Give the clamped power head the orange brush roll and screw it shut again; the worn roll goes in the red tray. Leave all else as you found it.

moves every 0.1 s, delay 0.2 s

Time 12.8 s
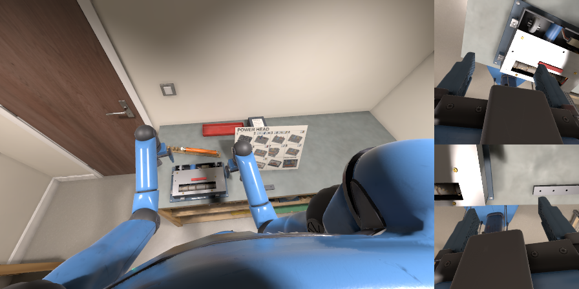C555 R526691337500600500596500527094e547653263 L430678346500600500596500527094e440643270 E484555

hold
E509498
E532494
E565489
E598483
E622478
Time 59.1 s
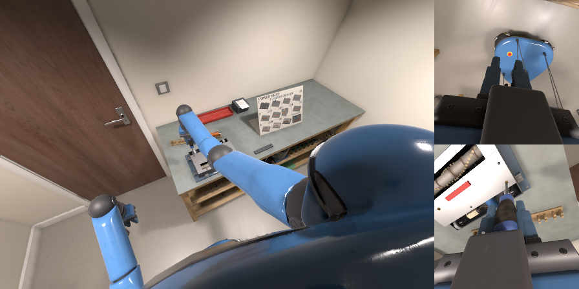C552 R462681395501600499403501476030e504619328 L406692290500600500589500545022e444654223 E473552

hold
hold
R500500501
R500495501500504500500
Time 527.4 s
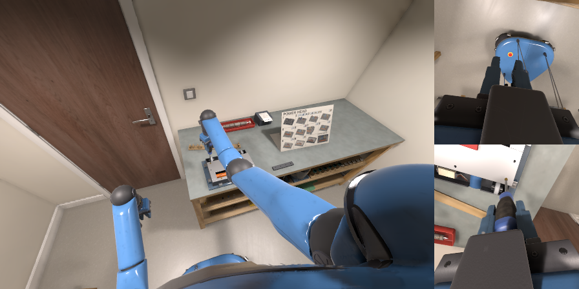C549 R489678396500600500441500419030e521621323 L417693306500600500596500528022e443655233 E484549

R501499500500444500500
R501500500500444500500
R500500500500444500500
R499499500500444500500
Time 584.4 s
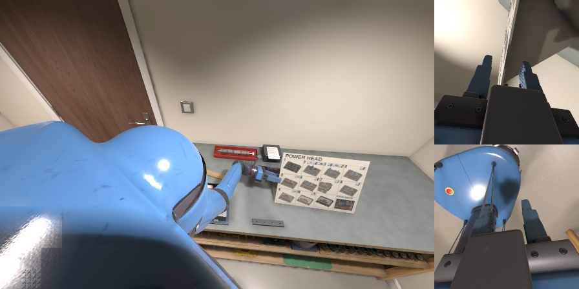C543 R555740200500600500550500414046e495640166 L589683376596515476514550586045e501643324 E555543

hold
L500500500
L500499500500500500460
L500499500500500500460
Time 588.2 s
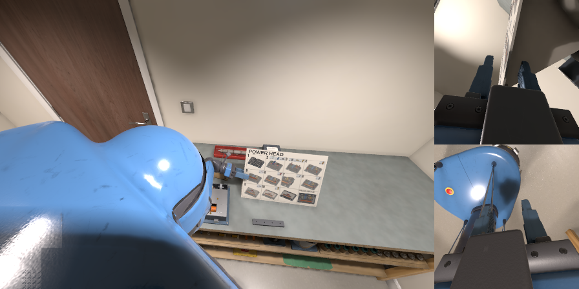C543 R555740199500600500550500414046e495640166 L545684383596515476514550586045e483647322 E555543

L486497504
L472495507
L467493508
L468490507
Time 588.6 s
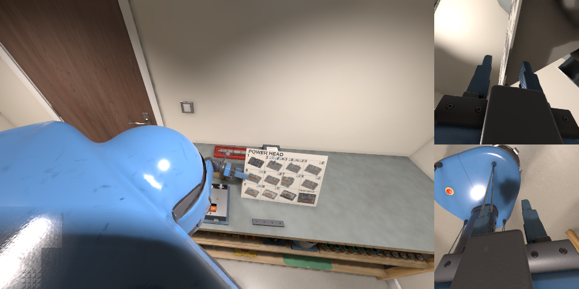C543 R555740200500600500550500414046e494640166 L540683384596515476514550586045e480647323 E555543

L473481501499500500500
L479471493499500499500
L485464484
L489460478
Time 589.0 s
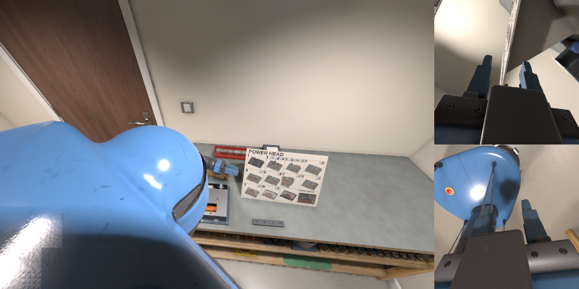C543 R555740199500600500550500414046e495640165 L527677385596514476514550585045e476648321 E555543

L491460473500500500500
L492464472500501500500
L496479481
L499493494
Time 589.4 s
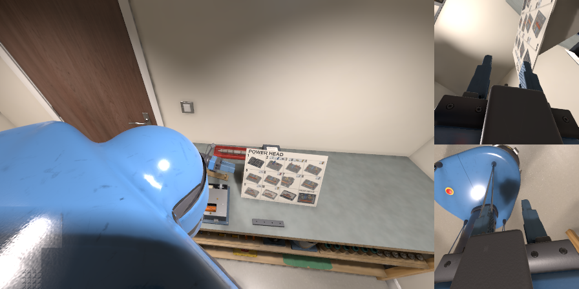C543 R555740200500600500550500414046e495640166 L522660376596515477513550586045e476653309 E555543

hold
hold
hold
hold
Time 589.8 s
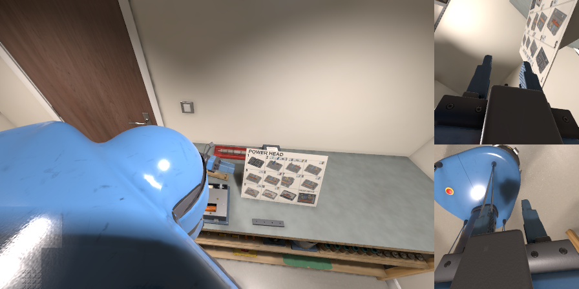C543 R555740199500600500550500414046e495640166 L521656373596514476514550585045e476653308 E555543

hold
hold
hold
hold
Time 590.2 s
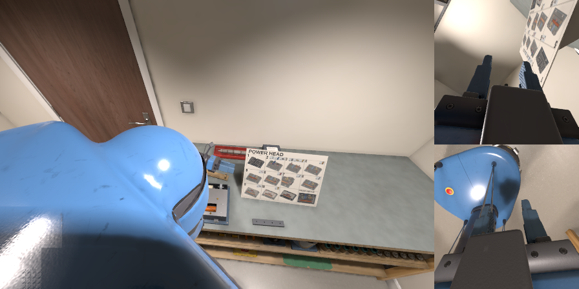C543 R555740200500600500550500414046e495640166 L521656373596514476514550585045e476653308 E555543

hold
hold
hold
hold
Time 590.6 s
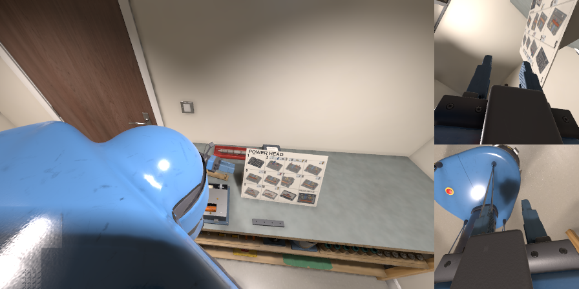C543 R555740199500600500550500414046e495640166 L521656373596514476514550585045e476653308 E555543

hold
hold
hold
hold
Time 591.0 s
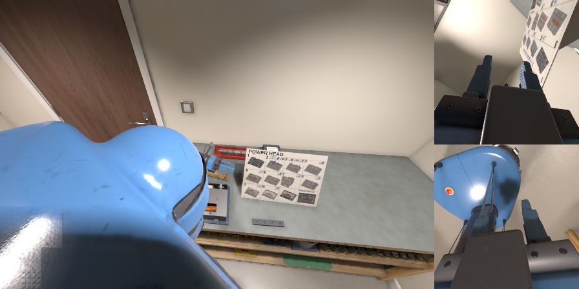C543 R555740200500600500550500414046e495640166 L521656373596514476514550585045e476653308 E555543

hold
hold
hold
hold
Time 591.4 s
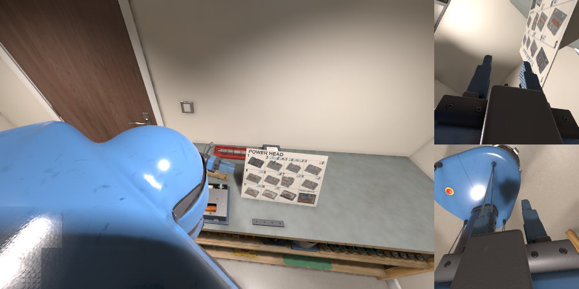C543 R555740200500600500550500414046e495640166 L521656373596514476514550585045e476653308 E555543

done
